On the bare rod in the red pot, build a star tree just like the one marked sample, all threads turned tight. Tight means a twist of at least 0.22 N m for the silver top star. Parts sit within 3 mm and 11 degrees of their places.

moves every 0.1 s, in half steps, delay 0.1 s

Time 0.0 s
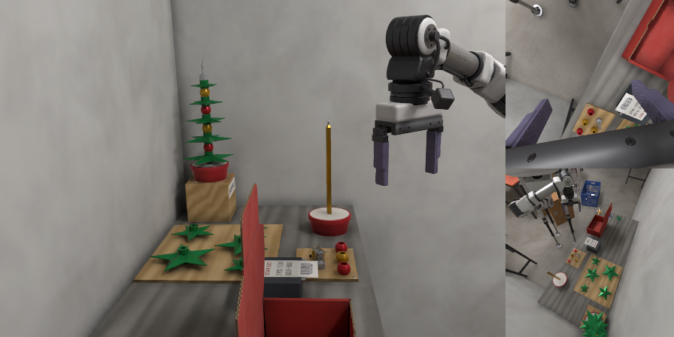C514 R564557461499600500414499449110e634529512

hold
R500496500
R500484500e500486500
R500470500e500470500
R501458498e500458500
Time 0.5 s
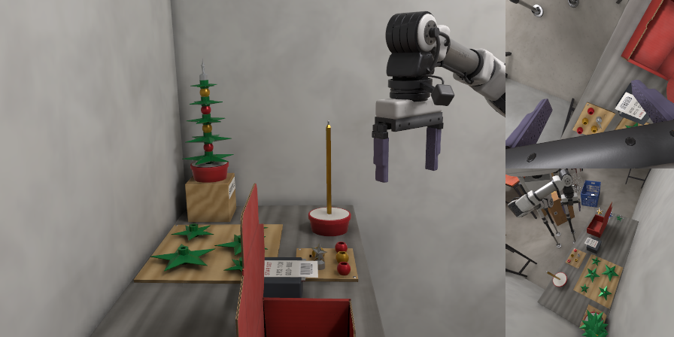C514 R564555462499600500414499449110e634528512

R500448500e499454497
R500450500e499456497
R500458500e500460500
R500462500e500460500
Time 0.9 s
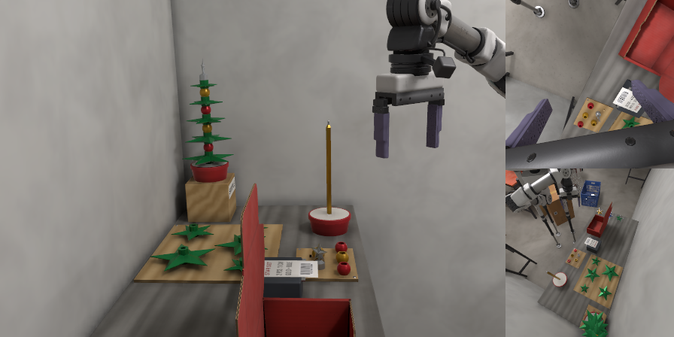C514 R564545461499600500414499449110e634519512

R500460500e500460500
R500460500e500460500
R500462500e500460500
R500464500e500460500
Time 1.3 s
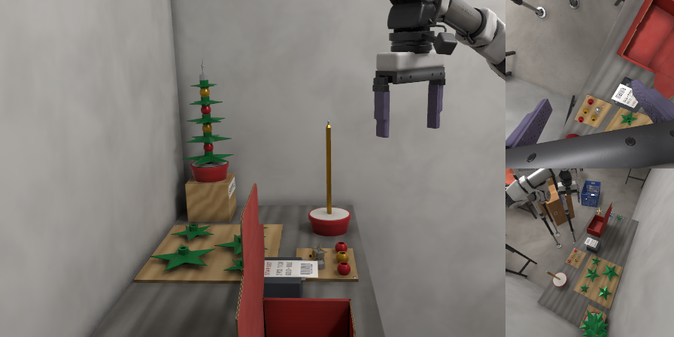C514 R564536462499600500414499449110e634510512

R500462500e500460500
R500462500e500460500
R500468500e501464503
R500482500e500474504
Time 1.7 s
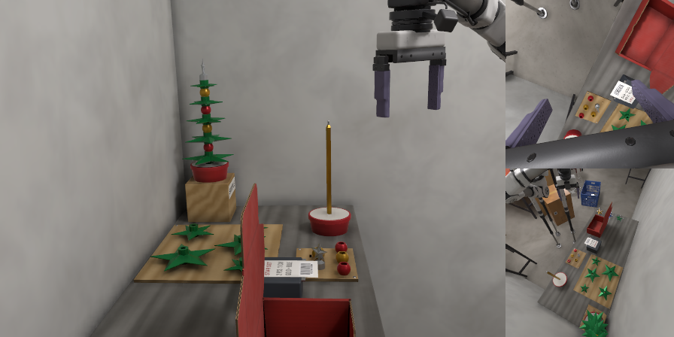C514 R564528461499600500414499449110e634502512

R500494500
hold
hold
hold
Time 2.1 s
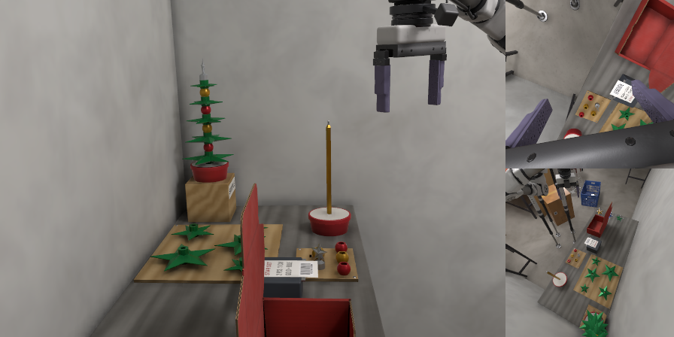C514 R564527462499600500414499449110e634499512

hold
B504499503
B516498511
B531496523
B545495533
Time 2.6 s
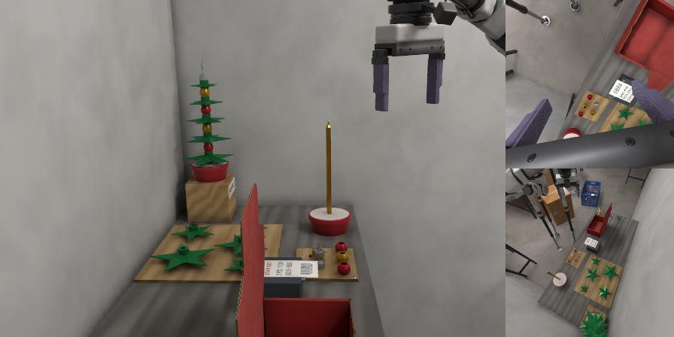C514 R563526462499600500415499448110e631499514

B554494539
B555494540
B549494536
B538495528
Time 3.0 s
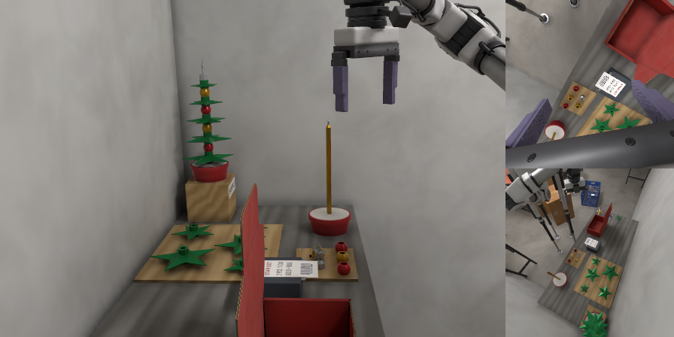C514 R545527469499600500421499439110e608499527

B522497517
hold
hold
hold
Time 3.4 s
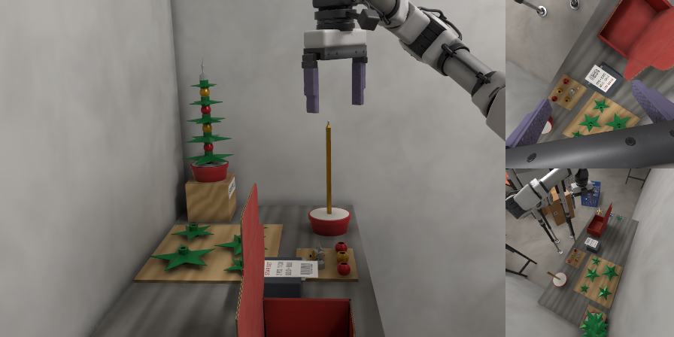C514 R536527471500600499425499434110e596499533

hold
hold
hold
hold
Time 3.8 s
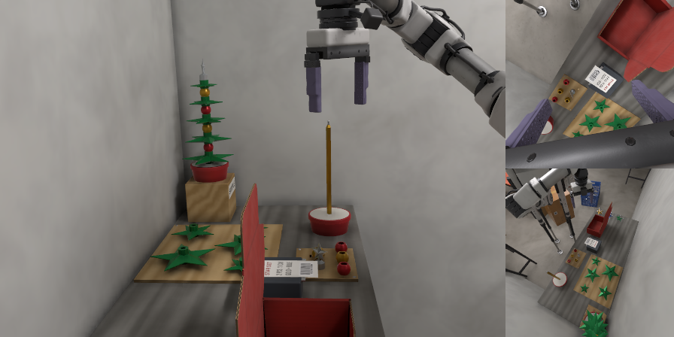C514 R537527471499600500424499435110e596499533

R504500521500500500480
R507500549501502498500
R513504578501516498500
R516510597500532500500
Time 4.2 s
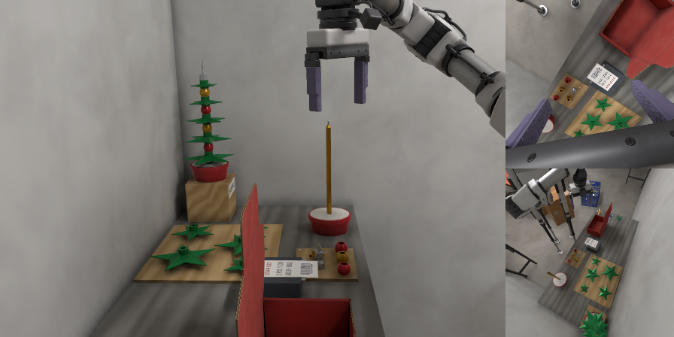C514 R537527475500600500424500435110e599500534

R518516607496542498500
R517518608494548495500
R517516604487552494500
R518514598481552494500e575508509
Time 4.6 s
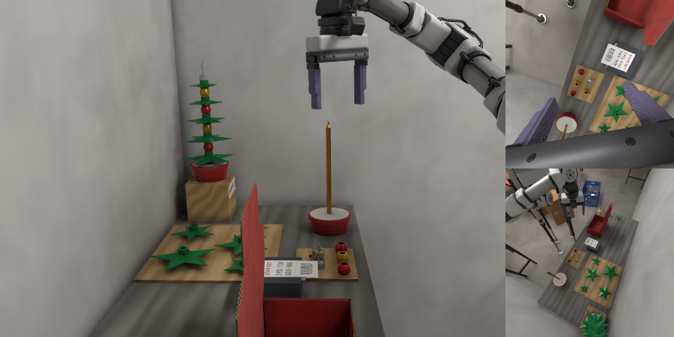C514 R541530497501600497409500459090e613506540

R518514591478552495500e576496501
R515512588477552496500e565504501
R514510585476552500500
R514510585477554503500
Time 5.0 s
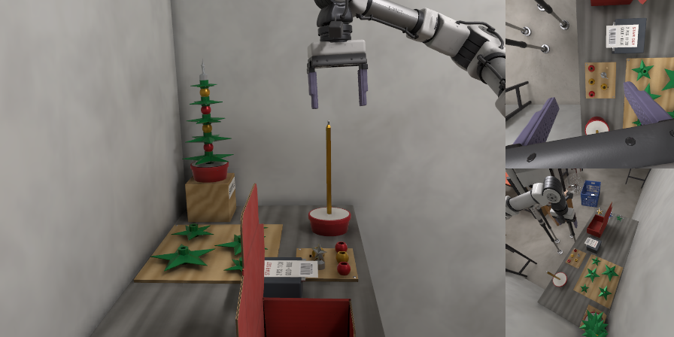C514 R545533517501598481400500496090e628508542

R514508585478554505500
R514508585478552505500
R514510585479552508500
R514512585480552511500
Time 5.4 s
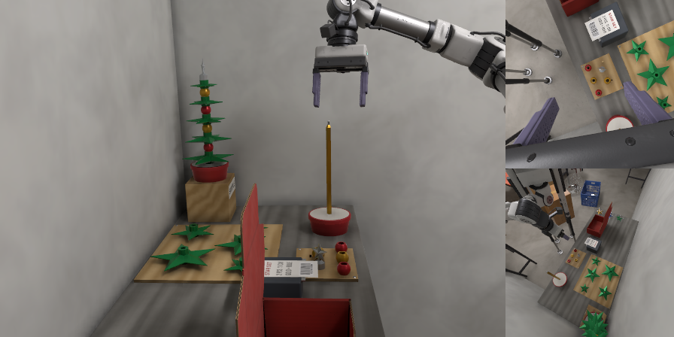C514 R548534535487593466406500535090e638514543

R514512587481552513500
R515514590482552516500
R515518594484552517500e552532492
R514524596486552518500
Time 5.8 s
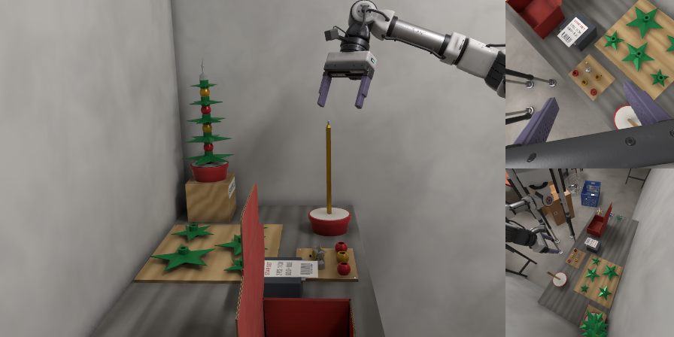C514 R551537554465585462426500568090e649522543

R514530601487552518500
R513538602489550519500
R510540594493542516500
R509540578496532514500
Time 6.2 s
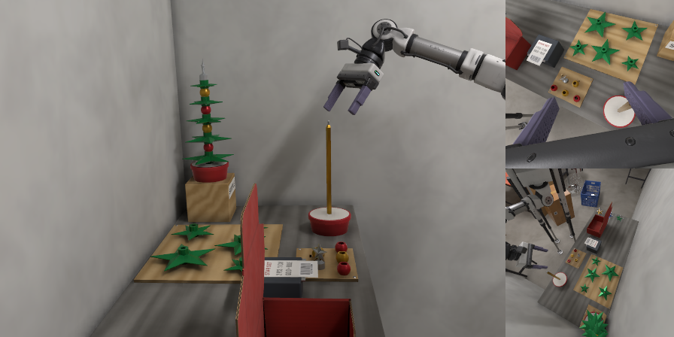C514 R554543575441575471457500590090e657530541

R503532556499518508500
R502524536
R499512517
hold
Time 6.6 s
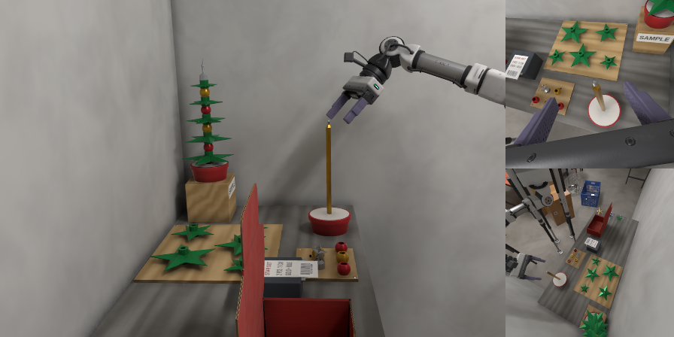C514 R555550588432571479471500596090e659536541

hold
R501500498
hold
hold
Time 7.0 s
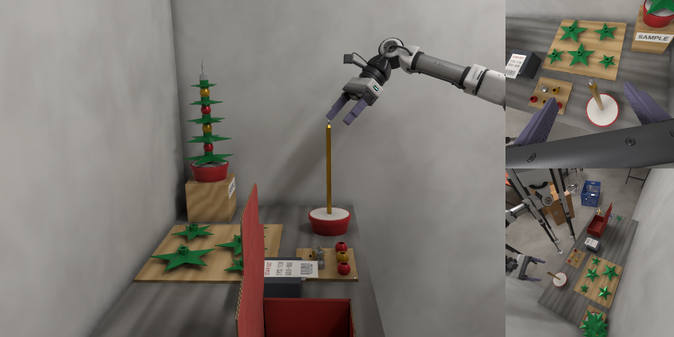C514 R555551589433571479471500596090e658536542

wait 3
R506498476
R511496452
R504498427
R490506410500500500460
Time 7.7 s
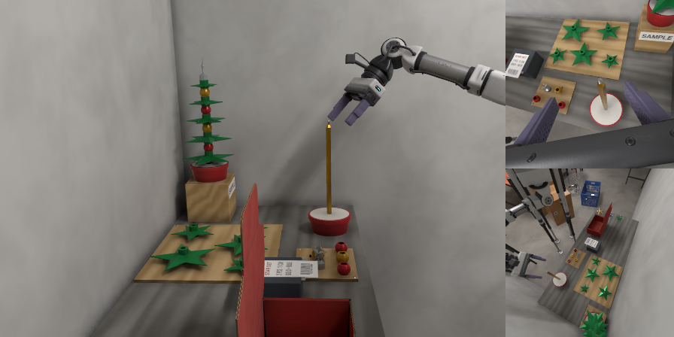C514 R556551584433571479471500596090e662537540

R468520409500498500460
R447532417500496500460
R429540433498496499461
R419544446
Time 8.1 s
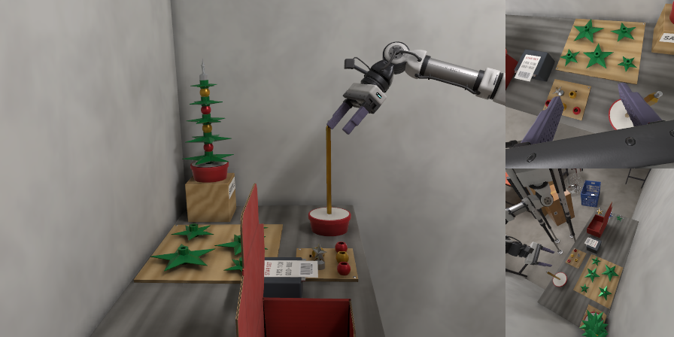C514 R552553568433571479470499595076e667539537

R414546457499498502500
R412548467499496502500
R409550474e431508526
R408550481500498500500e428502525
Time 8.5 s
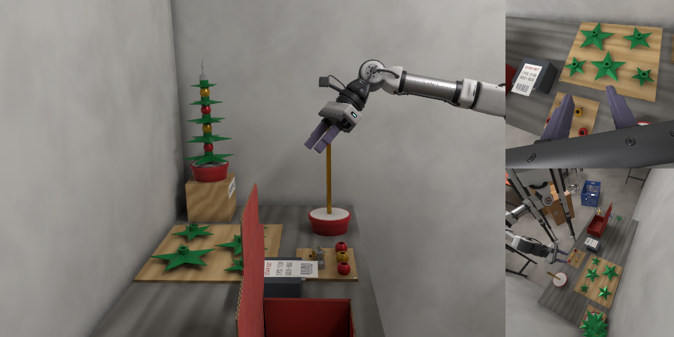C514 R532564556433571477467500595044e656541542

R407548482502498501500
R408548485502498501500
R407550487500496500500
R406550491
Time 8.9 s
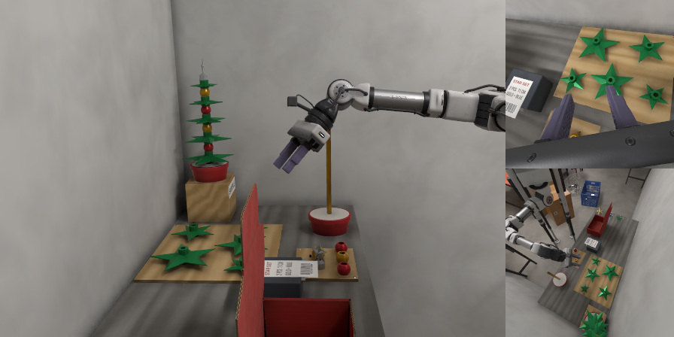C514 R512574552434571476465500594044e640543547

R404550490500498500500
R406550489502498501500
R406550489502498501500
R406550489
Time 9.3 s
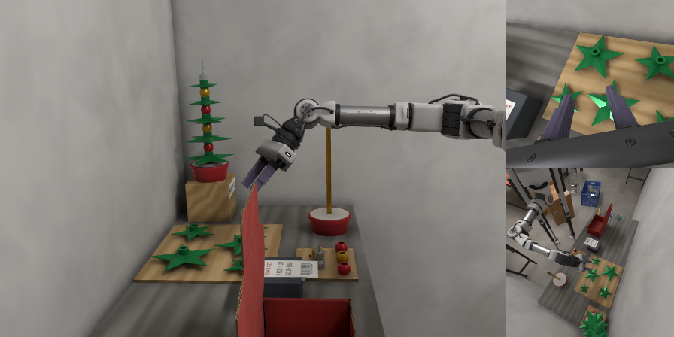C514 R495584550435571474463501593044e620547548

R406550489499498502500
R407550487
R407552482502498501500
R411552478502498501500
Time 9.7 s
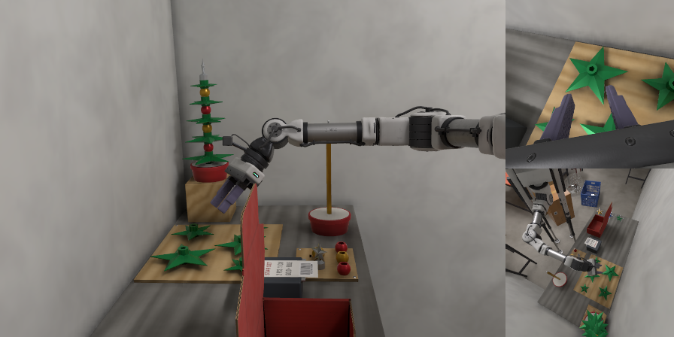C514 R473596546435570472461501592044e600553544

R421548476
R434544477
R453534483
R471526491
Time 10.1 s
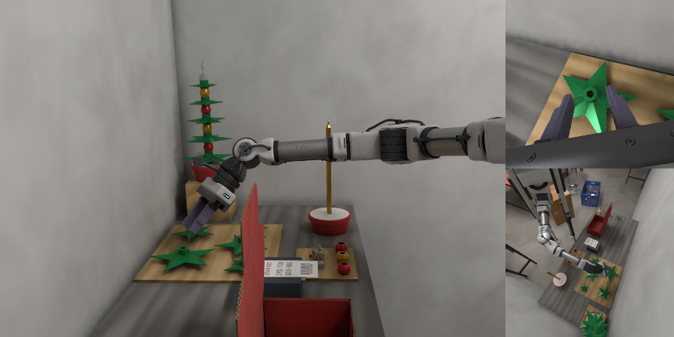C514 R456607541435571471460500592044e582558536

R486514498
R496504500
hold
hold
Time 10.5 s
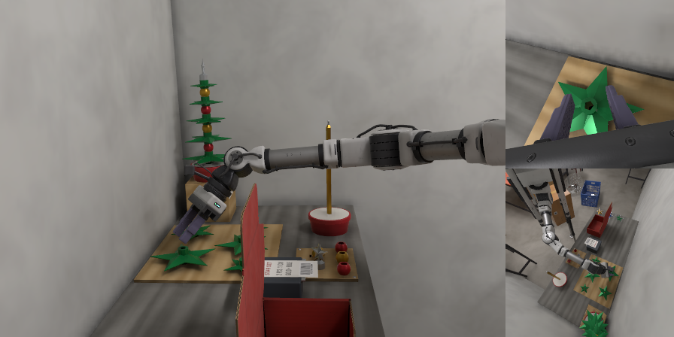C514 R452610540435571472460500592044e577560533

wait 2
R501502498
R500506496
R500508496
R500510496
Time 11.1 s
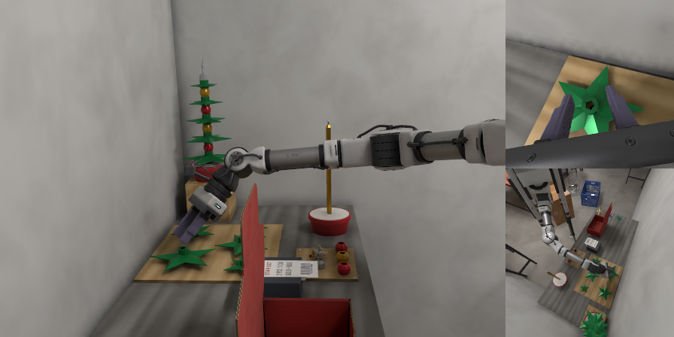C514 R452611539435571472460500592044e578560533

R501510494
R501510494
R499510497
R500510500
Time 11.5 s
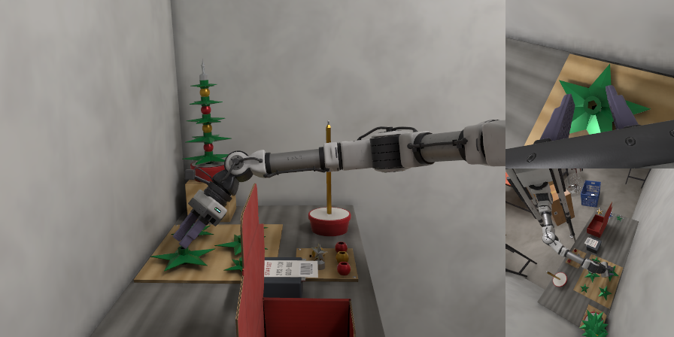C514 R452613538435570472460500592044e578561533

R500510500
R500510500
R500510500
R500510500
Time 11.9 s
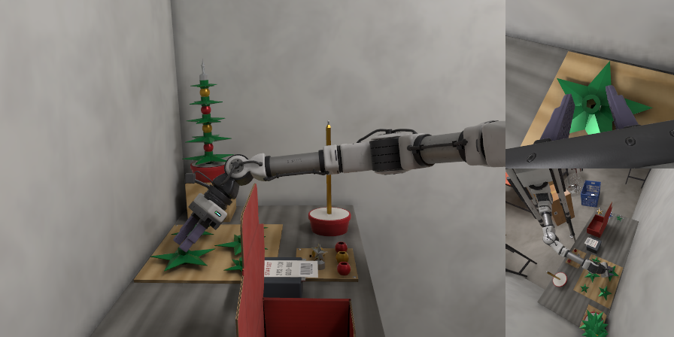C514 R452615538435571472460500592044e578562533

R500510500
R500508500
R500506500
R500504500
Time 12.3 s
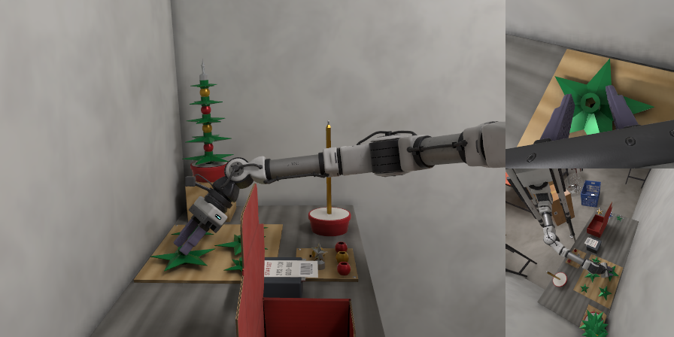C514 R452617538435571472460500592044e577563532

hold
R500500500500500500472
hold
hold
hold
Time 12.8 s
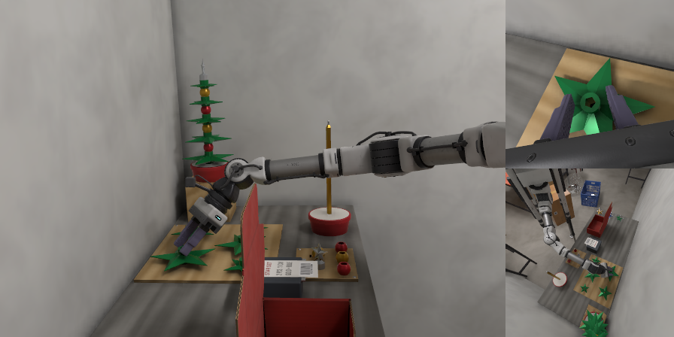C514 R452618538435571472460500592044e577563532

hold
hold
hold
hold
R504478502
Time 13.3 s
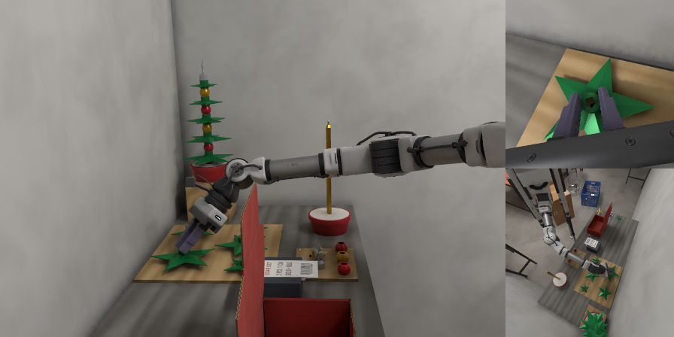C514 R452617538435571472460500592025e577563532

R511454505
R532432517
R554422526
R568418535
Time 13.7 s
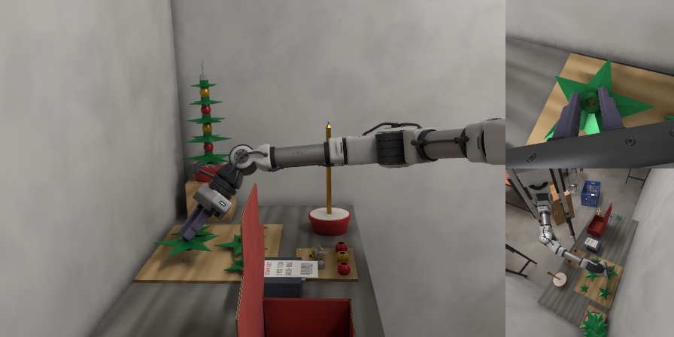C514 R456607540435571472461500592025e581559536

R574418535
R575418538
R574420540
R572420539
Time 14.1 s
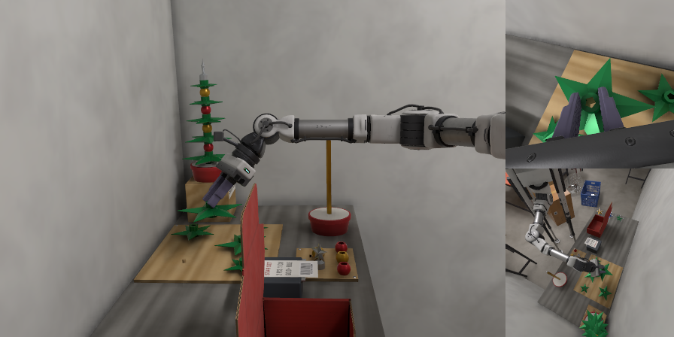C514 R472590548435570472461500592025e597551544

R572418539
R572418539
R572418539
R572418539
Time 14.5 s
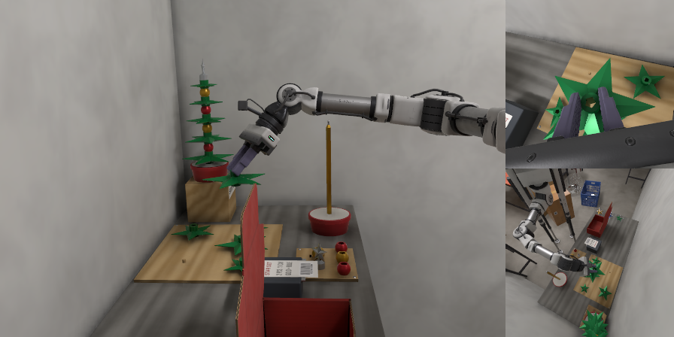C514 R487573557435570472461500592025e611544547

R572420541
R573422542500500500500
R575424542
R577428543
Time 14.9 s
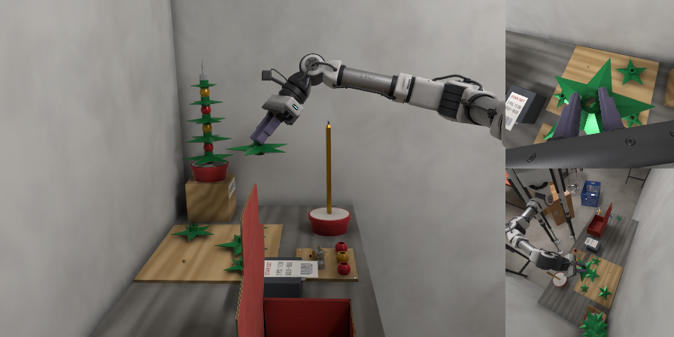C514 R503556565435570472461500592025e622536548

R581432545
R585440545
R591448547
R594462549
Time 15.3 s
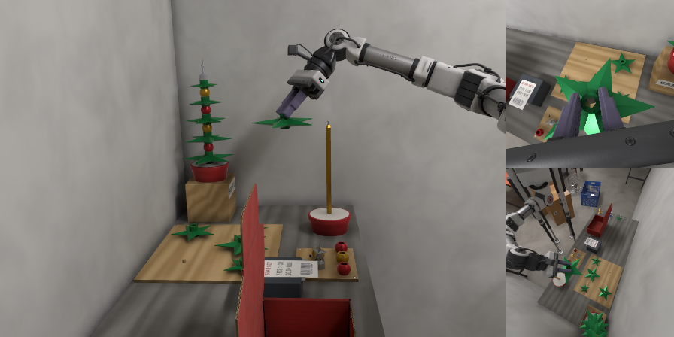C514 R520542575434570472461500592025e632531547

R596474550500502500500
R591492545
R585504540
R564512529
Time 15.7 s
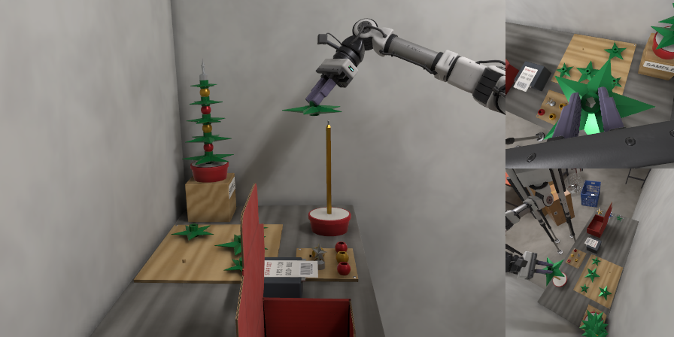C514 R540538585434570473462500592025e642530546

R540512518
R518506508
hold
R500500500
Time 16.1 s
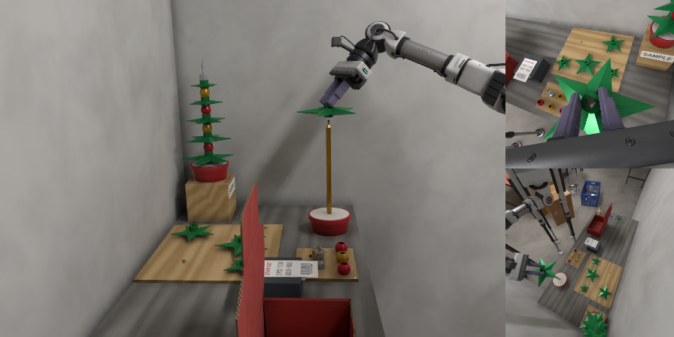C514 R548540588434570473462500592025e647531545

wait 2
R502502501
R503506499
R503508499
R500510500
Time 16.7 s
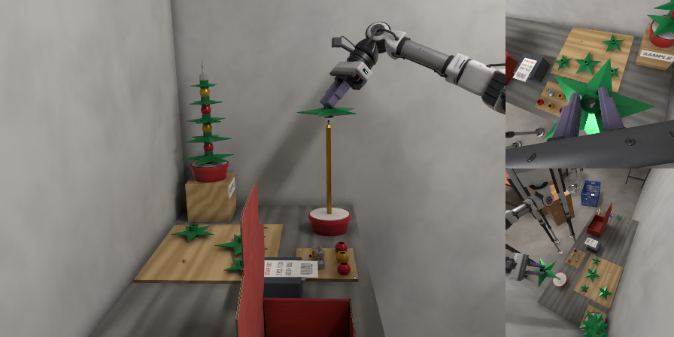C514 R548540588434570473462500592025e647532545

R500510500
R500512500
R500512500
R500510500
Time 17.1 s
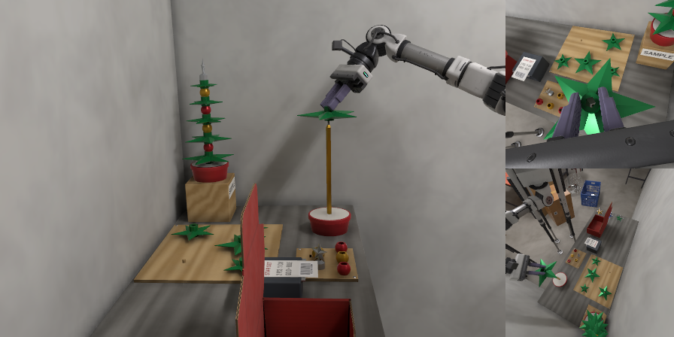C514 R548542588434570473462500592025e648533545

R500510500
R500510500
R500510500
R500510500
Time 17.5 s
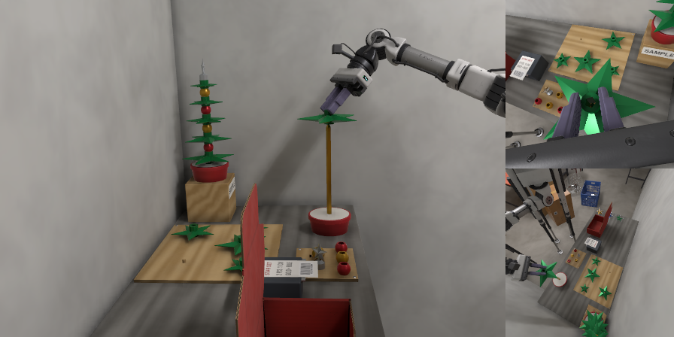C514 R548545588434570473462500592025e648534545

R500510500
R500510500
R502512501
R502512501e502496501
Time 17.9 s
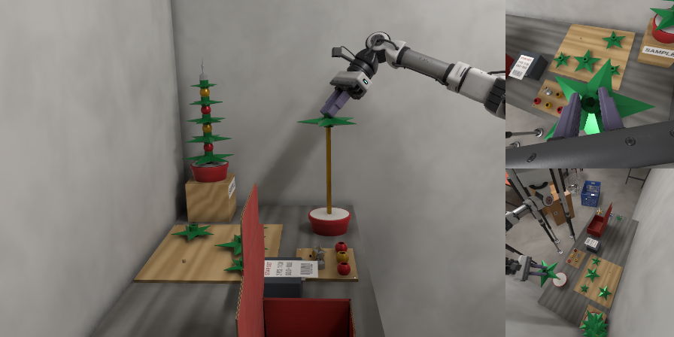C514 R548547588434570473462500592025e649536545

hold
hold
hold
R502524501
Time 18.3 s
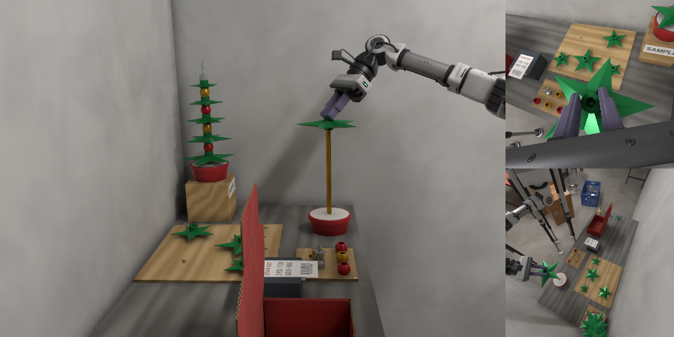C514 R548548588434570472461500592025e649536545

R502552501
R501580503
R499594502
R499604502
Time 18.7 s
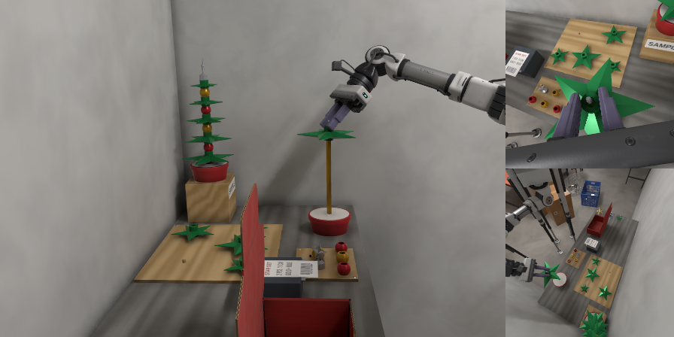C514 R548558588434570473462500592025e651541544

R501604503
R501604503
R501604503
R501604503
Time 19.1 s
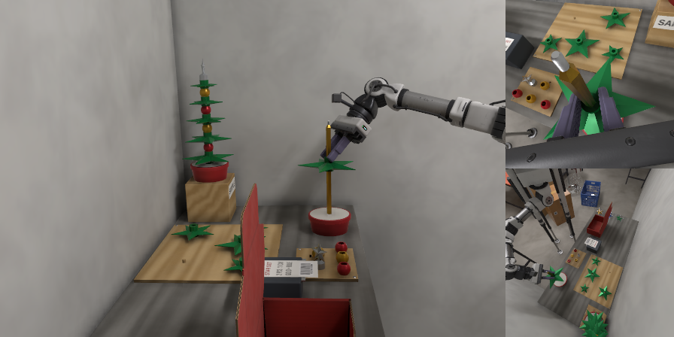C514 R548579588434570473461500592025e652553543

R500602504
R500588504
R500570504
R500550504
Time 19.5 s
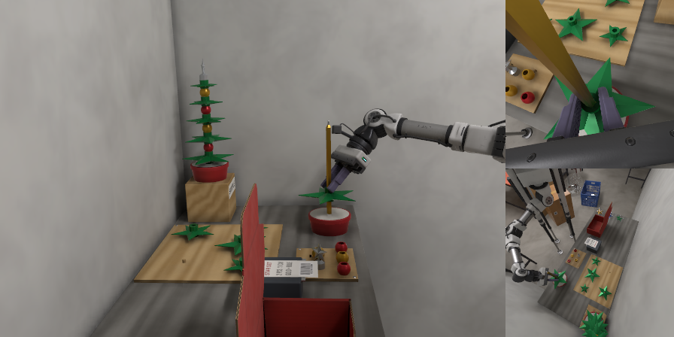C514 R548600588435570472461500592025e652563541

R500532504
R500516504
hold
hold
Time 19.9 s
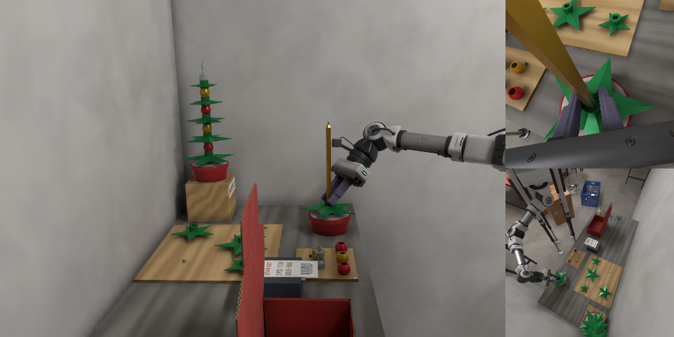C514 R548608588435570472461500592025e651567540

R500500500500500500500
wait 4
R500500500
hold
hold
R500500500500500500519
hold
hold
hold
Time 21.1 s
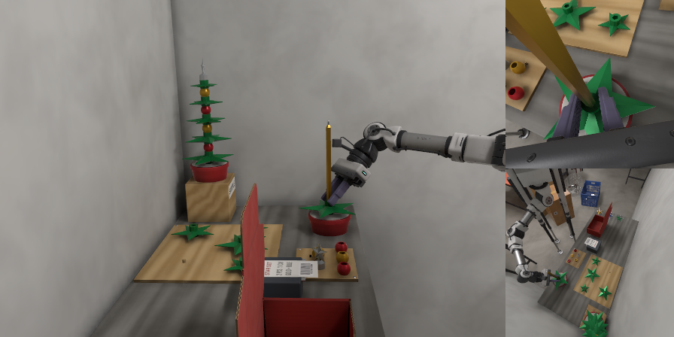C514 R548608587435570472461500592025e651567540

hold
hold
R504498500
R523492504
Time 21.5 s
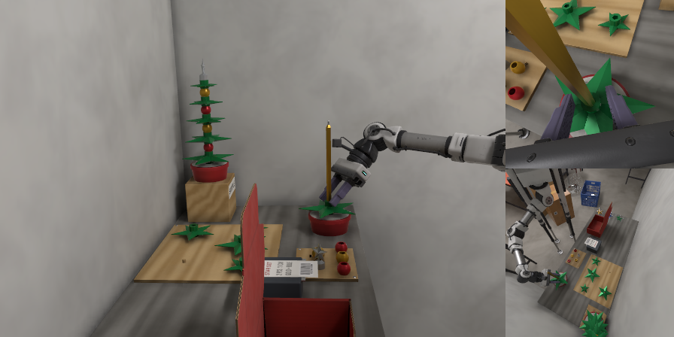C514 R548608587435570472461500592044e652567540

R544486500
R557482475
R553480445
R530478419
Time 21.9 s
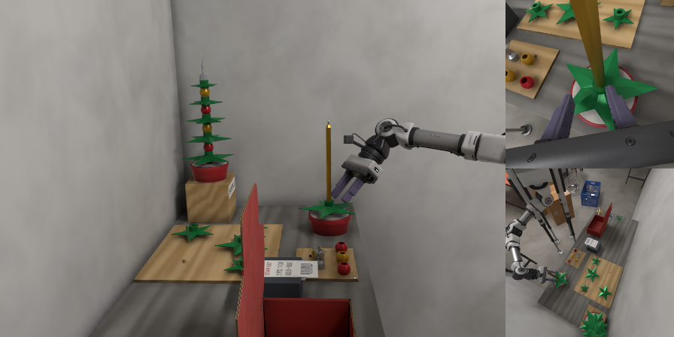C514 R557604584434570473461500592044e659567538

R504480403501500498500
R481492400
R468508400
R463530407
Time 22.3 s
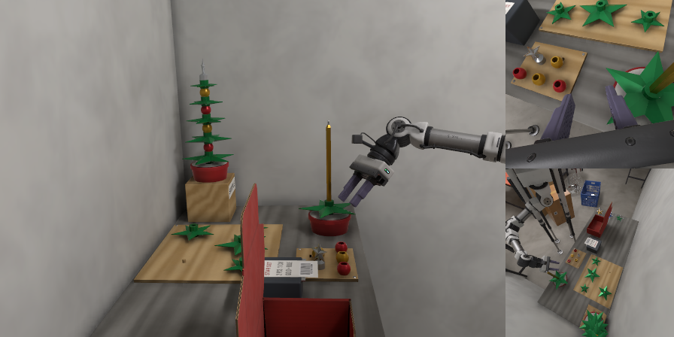C514 R557602565435571474462499592044e671567531

R466546415498498499500
R473556429
R479556444
R486546463
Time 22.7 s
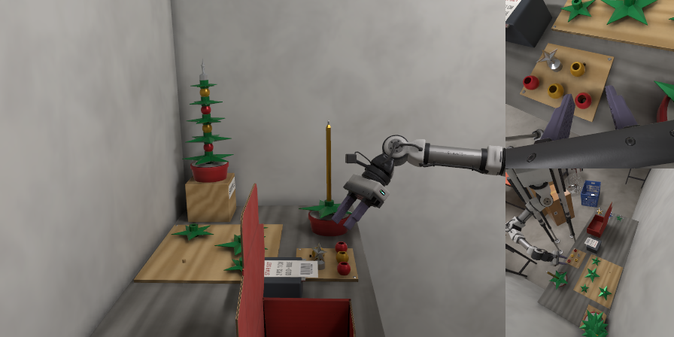C514 R550611548435571473461500592044e672572528

R493530477
R498514490
hold
hold
